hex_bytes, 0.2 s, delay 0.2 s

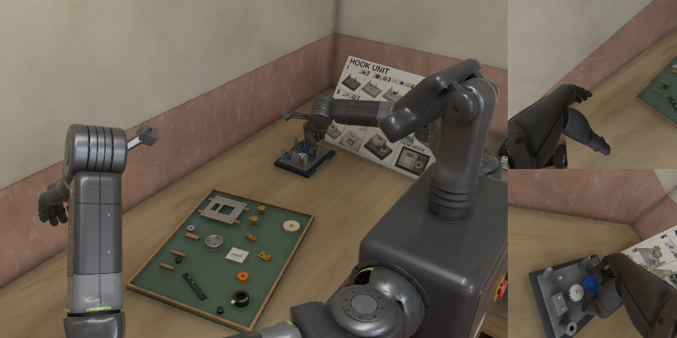R 168 807 1334, -3 100 -1, -2 1 100, 18, tips 17 24 107, 17 69 108, 7 45 63, -10 42 56, -22 42 51. L -284 520 617, 0 100 0, 78 0 -63, 96, tips 15 12 123, 21 -106 124, 4 -106 125, -13 -107 122, -28 -104 102. Base. Camera 845, -1 55 84, 100 1 0

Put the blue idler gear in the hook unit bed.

7FD802825800800800F8E800800800800800800800800800800800800800800800800800800800800800000800800800800800800800800800800800800800800800800800800
